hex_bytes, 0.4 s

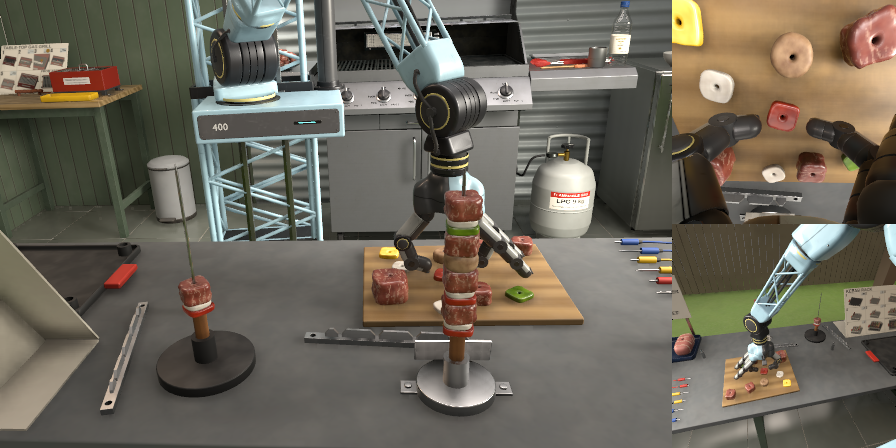R 168 448 861, 0 100 1, 100 0 -7, 47, tips 0 -36 158, 30 125 157, 0 34 160, -30 124 157. Base. Camera 1278, -2 38 92, 100 5 0

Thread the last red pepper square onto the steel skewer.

7FC7FF86F800800800B10800800800800800800800800800800800800800800800
